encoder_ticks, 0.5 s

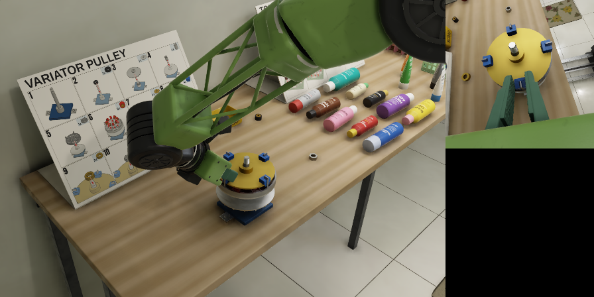R joints -14 49 84 -42 74 -45, 923 58 916, -11 -70 -71, -99 16 0, 18. Torso joints 567. Base. Camera 486 640 1495, 50 -64 -58, -79 -62 0
1886,2605,3003,1566,2891,1541,18,567,0,0,2048

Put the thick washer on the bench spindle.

1886,2604,3004,1566,2891,1541,33,567,0,0,2048
